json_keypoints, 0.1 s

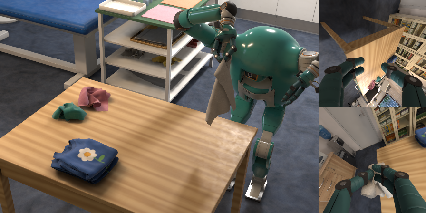R 648 -33 1180, 81 26 -53, 1 -90 -43, 0, tips 0 -5 143, 12 6 145, -12 7 146. L 466 207 969, 62 -45 -64, 71 -2 70, 36, tips 0 27 145, 12 -26 146, -12 -26 146. Base. Camera 2166 427 1978, -75 -36 -55, -45 89 2
{"right": {"points": [551.3, -64.4, 1244.0, 648.1, -24.3, 1184.7, 648.3, -42.4, 1176.1], "thumb": [0.0, -5.1, 143.0], "index": [11.5, 6.4, 145.3], "middle": [-11.5, 7.0, 145.6]}, "left": {"points": [391.2, 261.1, 1046.6, 485.6, 206.8, 989.1, 446.0, 208.1, 949.9], "thumb": [0.0, 26.8, 145.3], "index": [11.5, -26.0, 146.4], "middle": [-11.5, -26.2, 146.2]}, "base": [0.0, 0.0, 0.000]}

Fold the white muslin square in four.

{"right": {"points": [551.7, -65.1, 1243.8, 648.5, -25.0, 1184.5, 648.7, -43.0, 1175.9], "thumb": [0.0, 4.0, 138.6], "index": [11.5, -2.3, 141.4], "middle": [-11.5, -1.7, 142.2]}, "left": {"points": [391.6, 260.5, 1046.7, 486.0, 206.2, 989.0, 446.3, 207.5, 949.8], "thumb": [0.0, 27.0, 145.4], "index": [11.5, -26.3, 146.5], "middle": [-11.5, -26.5, 146.2]}, "base": [0.3, -0.3, 0.000]}
